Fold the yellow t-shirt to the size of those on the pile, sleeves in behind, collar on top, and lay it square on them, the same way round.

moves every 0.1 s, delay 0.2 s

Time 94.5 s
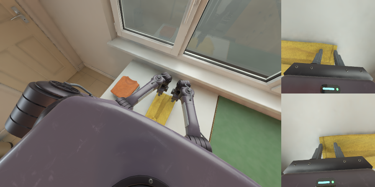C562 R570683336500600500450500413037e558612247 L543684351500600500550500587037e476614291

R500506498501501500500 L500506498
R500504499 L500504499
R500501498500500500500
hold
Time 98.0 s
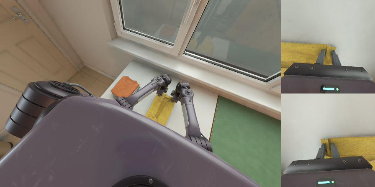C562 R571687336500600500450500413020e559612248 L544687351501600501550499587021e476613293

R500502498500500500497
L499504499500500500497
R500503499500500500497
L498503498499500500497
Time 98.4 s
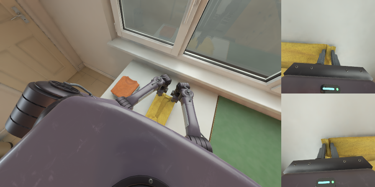C562 R571687336500600501450501413016e559612248 L544687351500600501550499587017e476613293

R500502499500500500497
L499503499500500501497
R499503498499500500497
L498504499500500500497
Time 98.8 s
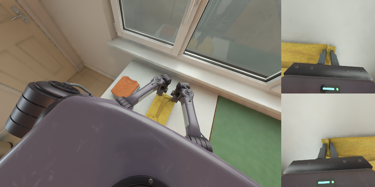C562 R571687336500600501450501413013e559612248 L544687351501600500550499587013e476613293

R500502499500500500497
L498503498500500500497
hold
hold
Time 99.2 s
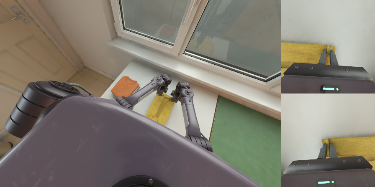C562 R571687336500600500450501413011e559612248 L544687351501600501550499587009e476613293

R499503498500500500497
R499502498 L498503498499500501497
R499502497
L498503498
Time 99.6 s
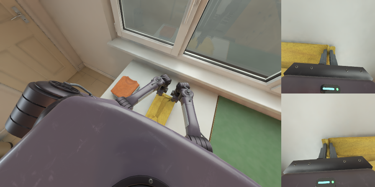C562 R571687336500600501450501413009e559612248 L544687351501600501550499587005e476613293

R499503497 L498503497
L497503497
R498502496 L497503497
L497503497
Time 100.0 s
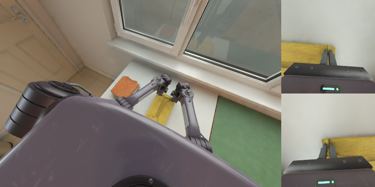C562 R571687335500600501450501413009e559612247 L543687350500600500550500587005e476613292

R499503497 L497503496
R499503497
L497503497
R499502496
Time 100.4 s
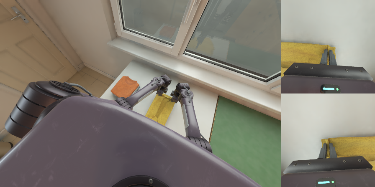C562 R570687335500600501450501413009e558613247 L543687350500600500550499587005e476614292

R498502496 L497503497
hold
R499503497 L497503497
R499503496
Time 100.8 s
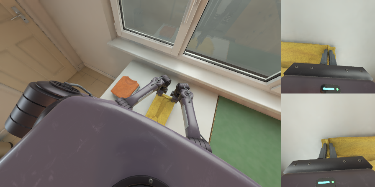C562 R570687334500600501450501413009e558613246 L543687349500600500550499587005e475614291

R498502496 L497503497
hold
R499502497 L497503497
R499503496
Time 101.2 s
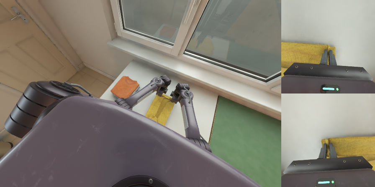C562 R570687334500600501450501413009e558613245 L543687349500600500550499587005e475614291

R499503496499500501497 L497503497
R498502496499500501506 L497503496
hold
R499503497 L497503497
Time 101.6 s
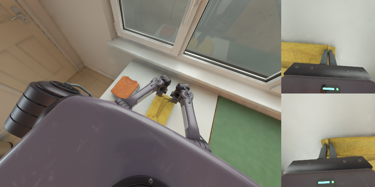C562 R570687333500600501450500413009e558613245 L542687348500600500550499587005e475614291

R499503497
hold
hold
hold
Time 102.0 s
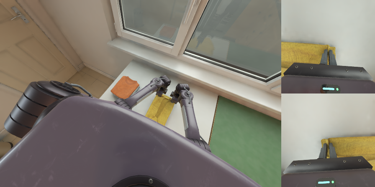C562 R569687333500600500450500413008e558614245 L542687348500600500550499587005e474615290

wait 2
R499500498500500499490 L498501498500500500490
R499497498501500499500 L498498498501500499500
R500492498502500499500 L498493498502500499500
R499488497503500499500 L498488498502500498500
R498485497504500499500 L498485497503500498500
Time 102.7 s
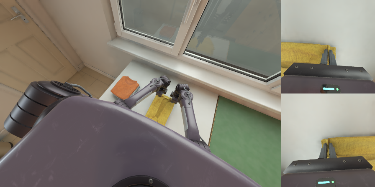C562 R569686332501600501450501413007e557614243 L542687347501600501550498587004e473615289

R498484496504500499500 L498483497503500497500
R498484496505500498500 L497483497504500496500
R498484495506500498500 L496484496504500496500
R497484494506500498500 L496485494504500496500
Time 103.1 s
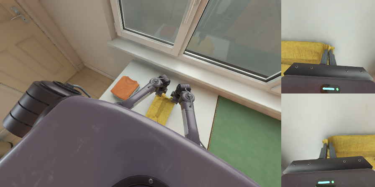C562 R568681332502600506450506413007e557616238 L541681347505600505550493586004e470617286

R496484493506500499500 L496485493505500496500
R497486492506500499500 L496485492505500496500
R496487491506500498500 L495486492504500496500
R495487491506500498500 L495487492504500496500
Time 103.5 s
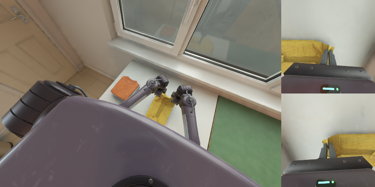C562 R567673329505598517451517415007e557619230 L539673344512598513549483585004e464619281

R495487491505500498500 L495488491505501496500
R495488490505499498500 L494488490505501496500
R494489490506499498500 L494489489504500496500
R495491490505500499500 L494491490503500496500
